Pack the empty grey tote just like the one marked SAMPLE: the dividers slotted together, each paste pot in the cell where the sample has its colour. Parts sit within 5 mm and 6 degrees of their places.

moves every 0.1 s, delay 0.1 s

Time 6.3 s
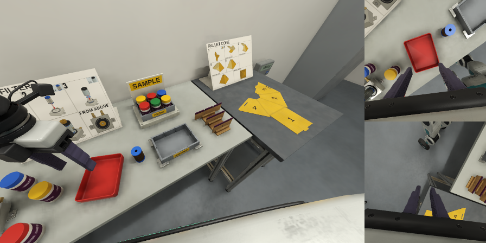C548 R607558284500600501434499575028e625501212 L424587284500600500600500498078e368521235

R496554514499504500500
R489547522500503500500
R482539531500503500500
R474527538500503500500
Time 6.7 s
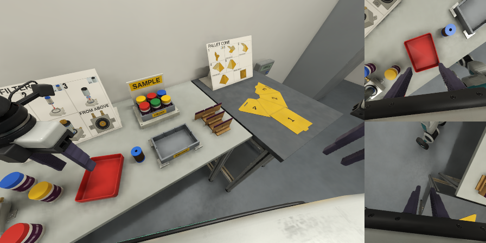C548 R605581290500600500438500579028e630505219 L424587284500600500600500498078e368521235

R469515542501502500500
R470507539501502500500
R473505534501502500500
R475505532501502500500e494575554
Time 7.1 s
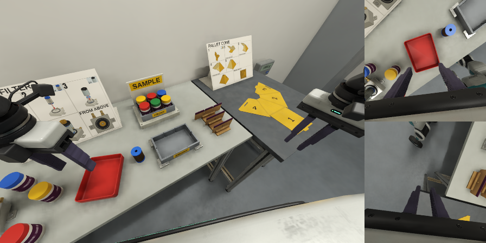C548 R593589306500600499441501581028e636521245 L424587284500600500600500498078e368521235

R472505536501502500500e481572557
R467506542501502500500e471548559
R464506544500502499500e468521556
R464506544e469504549
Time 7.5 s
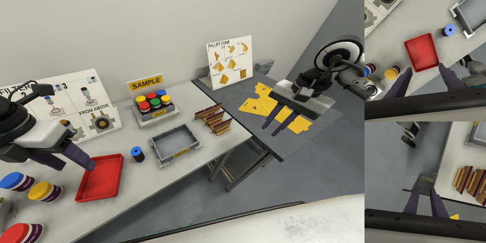C548 R580592322499600500444500583028e629549270 L424587284500600500600500498078e368521235

R464506545501501500500e470494542
R465506545502502500500e469489538
R465506545502502500500e465492536
R465507546501502501500e460498534
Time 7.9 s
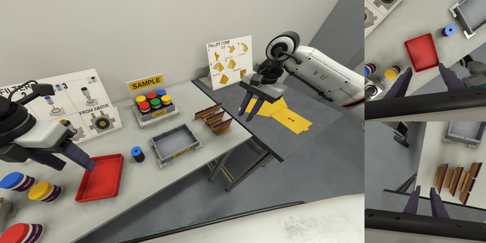C548 R564594342500600499447501585028e614548291 L424587284500600500600500498078e368521235

R465507546501502501500e457498531
R465507545502502500500e454497528
R466509545502502500500
R468512543502502501500
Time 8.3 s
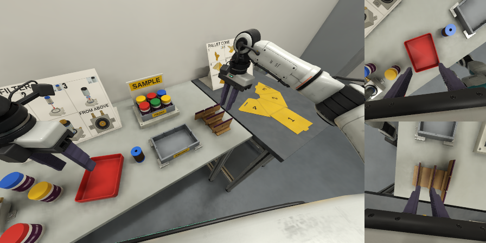C548 R549597362501600499450501586028e594546305 L424587284500600500600500498078e368521235

R475520534
R484526523502501500500
R493523513
R498516506
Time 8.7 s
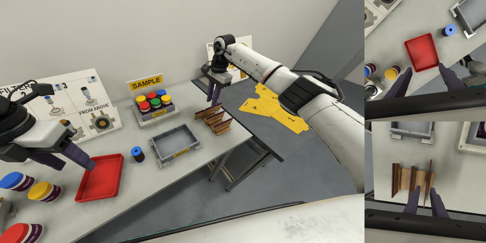C548 R538605376500600499452501588028e575546312 L424587284500600500600500498078e368521235

R501509502
hold
hold
hold
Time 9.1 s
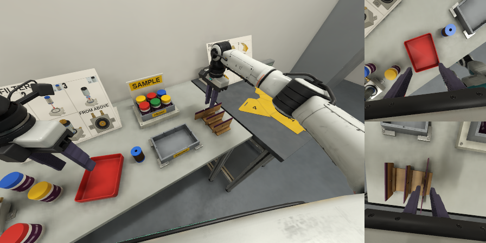C548 R537609377500600500452500588028e573547312 L424587284500600500600500498078e368521235

R500504500
R500510499
R501517499
R501521499
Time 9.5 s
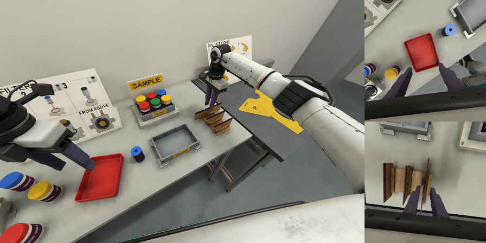C548 R537612377500600501452500588028e574548312 L424587284500600500600500498078e368521235

R501518499
R500511499
hold
R500501500
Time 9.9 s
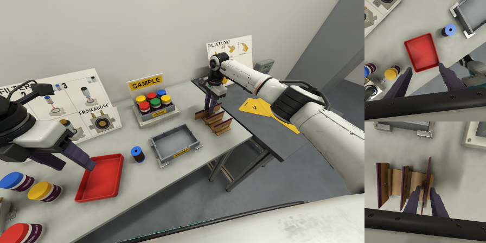C548 R537619377500600500452500588028e574552311 L424587284500600500600500498078e368521235

R501500500500499500472
hold
R500500500
hold
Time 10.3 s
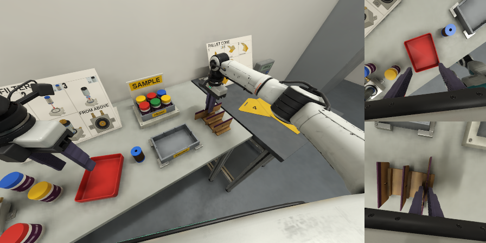C548 R538619377500600500451500587004e574552311 L424587284500600500600500498078e368521235

hold
hold
R500491500
R498481499
R492469492
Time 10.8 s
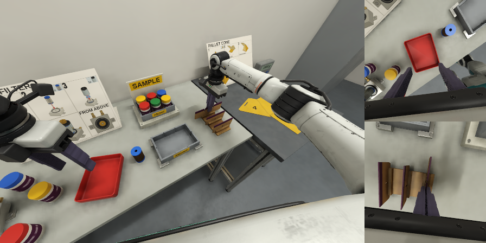C548 R537616377500600501451500587002e574551311 L424587284500600500600500498078e368521235

R484462482499501500500
R471469469
R461482458499500500500
R457492454
